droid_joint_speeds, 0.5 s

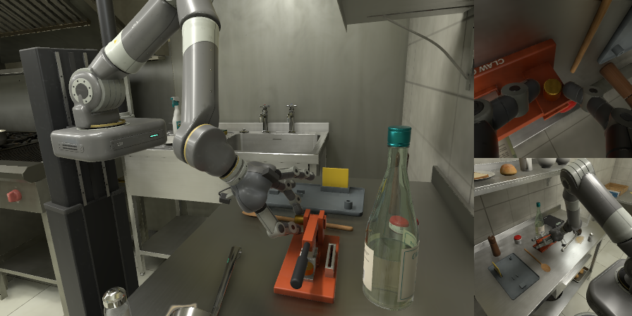R joints -15 50 -33 117 87 73 149, 642 46 71, 47 56 -69, -20 82 53, 26, tips 0 -27 175, 30 108 170, 0 22 177, -30 108 169. Torso joints 883. Camera 902 -577 389, -53 81 -25, 84 53 -5

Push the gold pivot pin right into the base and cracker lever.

[0.02, -0.04, 0.00, 0.12, 0.00, 0.03, -0.11, 0.87, 0.000, 0.009, 0.002, 0.000, 0.027, -0.022, 0.000, -0.006, 0.002, 0.000, 0.025, -0.020, 0.000]
